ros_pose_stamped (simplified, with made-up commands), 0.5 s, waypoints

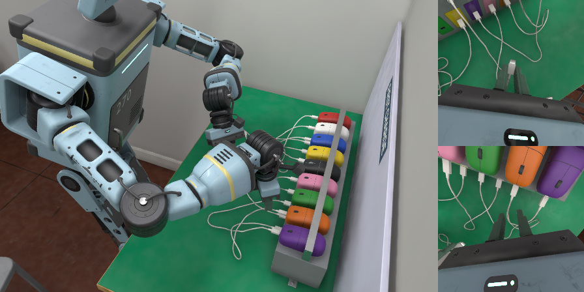R 554 -164 152, 14 6 -99, 39 -92 0, 25. L 424 -26 136, 35 -40 -85, -76 -65 -1, 14. Base. Camera 555 -798 917, -16 72 -67, 97 24 3
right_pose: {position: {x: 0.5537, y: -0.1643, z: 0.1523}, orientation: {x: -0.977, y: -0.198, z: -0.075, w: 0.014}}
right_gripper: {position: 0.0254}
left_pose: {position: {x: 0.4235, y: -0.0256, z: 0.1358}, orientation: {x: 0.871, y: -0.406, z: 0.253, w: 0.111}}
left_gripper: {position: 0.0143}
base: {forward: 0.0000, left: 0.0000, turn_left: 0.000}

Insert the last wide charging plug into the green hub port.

right_pose: {position: {x: 0.4849, y: -0.1819, z: 0.1551}, orientation: {x: -0.877, y: -0.464, z: -0.112, w: 0.059}}
left_pose: {position: {x: 0.5639, y: 0.0332, z: 0.1446}, orientation: {x: 0.944, y: -0.170, z: 0.279, w: 0.045}}
left_gripper: {position: 0.0000}
